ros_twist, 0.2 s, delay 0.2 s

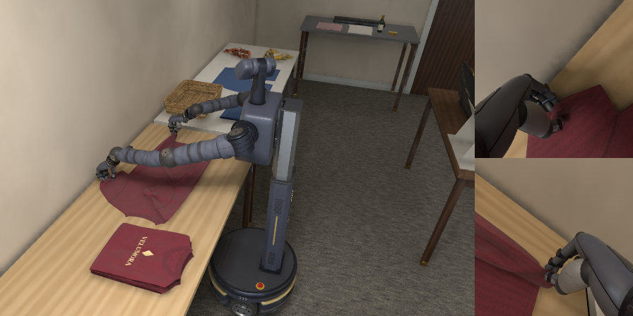R 588 -262 85, 22 -1 -97, 97 -3 22, 0, tips 15 34 124, 21 49 125, 7 49 126, -12 47 121, -28 49 109. L 769 171 15, 0 0 -100, -96 29 0, 19, tips 14 -28 124, 21 -63 125, 4 -61 125, -13 -64 121, -28 -64 109. Base. Camera -228 1577 1254, 18 -81 -56, -97 -25 4

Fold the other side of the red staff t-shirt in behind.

right_twist: {linear: {x: 0.000, y: 0.000, z: 0.000}, angular: {x: 0.00, y: 0.00, z: 0.00}}
right_gripper: {position: 0.000}
right_thumb: {thumb_x: 0.000, thumb_y: 0.000, thumb_z: 0.000}
right_index: {index_x: 0.000, index_y: 0.000, index_z: 0.000}
right_middle: {middle_x: 0.000, middle_y: 0.000, middle_z: 0.000}
right_ring: {ring_x: 0.000, ring_y: 0.000, ring_z: 0.000}
right_little: {little_x: 0.000, little_y: 0.000, little_z: 0.000}
left_twist: {linear: {x: -0.009, y: 0.003, z: 0.004}, angular: {x: 0.00, y: 0.00, z: 0.00}}
left_gripper: {position: 0.006}
left_thumb: {thumb_x: 0.000, thumb_y: -0.008, thumb_z: 0.001}
left_index: {index_x: 0.000, index_y: 0.016, index_z: 0.000}
left_middle: {middle_x: 0.000, middle_y: 0.015, middle_z: 0.001}
left_ring: {ring_x: 0.000, ring_y: 0.013, ring_z: 0.000}
left_little: {little_x: 0.000, little_y: 0.016, little_z: 0.000}
cmd_vel: {linear: {x: 0.000, y: 0.000}, angular: {z: 0.00}}
